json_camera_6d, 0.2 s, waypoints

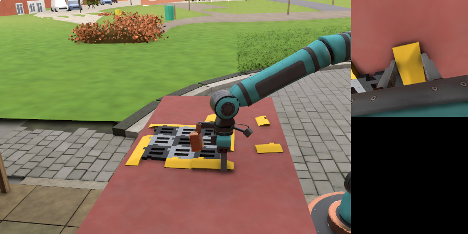R 174 166 1171, 5 93 36, -16 37 -92, 49. Base. Camera 1407, -4 -93 -37
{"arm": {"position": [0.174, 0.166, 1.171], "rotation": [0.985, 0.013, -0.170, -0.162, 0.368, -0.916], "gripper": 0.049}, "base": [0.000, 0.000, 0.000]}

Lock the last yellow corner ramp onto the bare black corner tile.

{"arm": {"position": [0.175, 0.174, 1.174], "rotation": [0.986, 0.020, -0.167, -0.163, 0.367, -0.916], "gripper": 0.038}, "base": [0.000, 0.000, 0.000]}
